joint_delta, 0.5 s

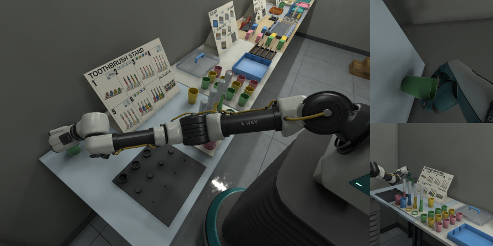R joints 40 49 44 14 -40 -29, 481 -805 68, -10 -70 -71, 99 -15 0, 31, tips 15 15 124, 15 77 125, 6 44 68, -10 40 60, -21 40 54. Torso joints 286. Base. Camera 486 -257 643, -52 -39 -76, -67 74 8

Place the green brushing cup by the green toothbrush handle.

R464523636506394542485t500512499i501488498m500500496r500501498l500502497 B500500500
